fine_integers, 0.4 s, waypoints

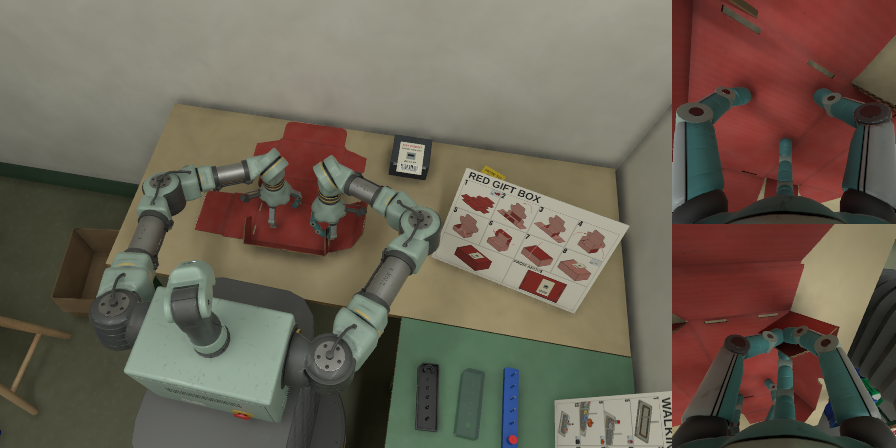R 477 -114 834, -20 0 -98, -85 49 18, 0, tips 0 -7 145, 7 1 145, -7 6 146. L 552 54 777, 0 -1 -100, 49 87 0, 81, tips 0 46 147, 43 -25 146, -45 -23 146. Base. Camera -200 -277 2163, 47 10 -88, 21 -98 0
47687,-11397,83426,14953,-25621,-1553,0,0,-739,14519,664,141,14521,-724,621,14637,55246,5441,77699,7956,30333,-68,8107,0,4599,14653,4289,-2484,14570,-4455,-2282,14621,0,0,0

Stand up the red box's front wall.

47212,-11499,83477,15007,-25721,-1406,0,0,-736,14422,566,142,14522,-623,625,14637,55025,5687,76450,8012,30388,28,8295,0,4957,14711,4214,-2428,14680,-4225,-2446,14694,-1,-1,1
